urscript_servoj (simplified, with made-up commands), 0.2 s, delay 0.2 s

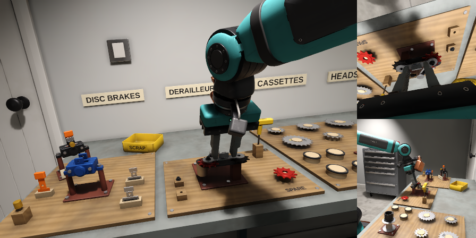R joints -7 -19 124 -8 58 26, 521 32 911, 32 -8 -94, 26 97 0, 33. Camera 175 264 1108, 91 -33 -26, -36 -93 -8
servoj([-0.1291, -0.3317, 2.1566, -0.1452, 1.0095, 0.4469])
rq_move(178)

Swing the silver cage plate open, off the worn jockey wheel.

servoj([-0.1404, -0.3265, 2.1519, -0.1711, 1.0202, 0.4640])
rq_move(255)
